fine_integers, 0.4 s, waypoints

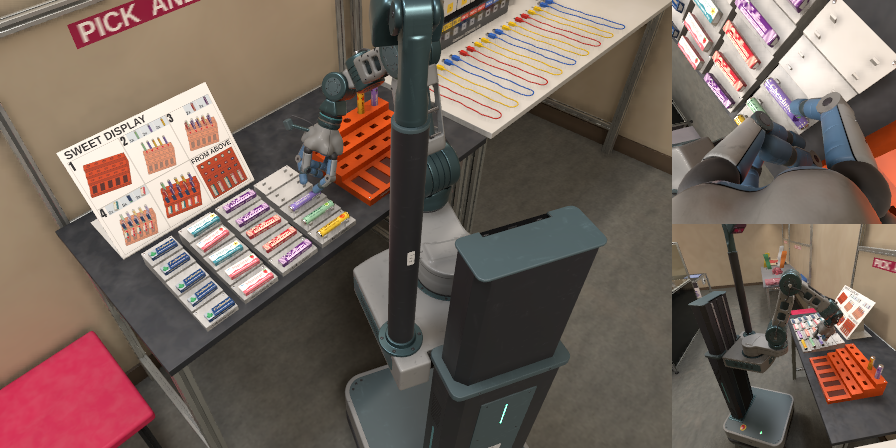R 447 202 938, -21 43 -88, 37 -80 -48, 0, tips 0 23 126, 24 0 158, 0 -18 94, -24 0 158. Base. Camera -615 425 1875, 68 -18 -71, -31 -95 -6
44694,20241,93769,-25913,-5691,1569,0,0,2326,12623,2399,0,15752,0,-1753,9413,-2379,0,15783,0,0,0

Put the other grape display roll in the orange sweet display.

44694,20241,93569,-25913,-5714,1526,24,0,2955,11969,2364,0,15746,0,-2284,9524,-2386,0,15778,0,0,14
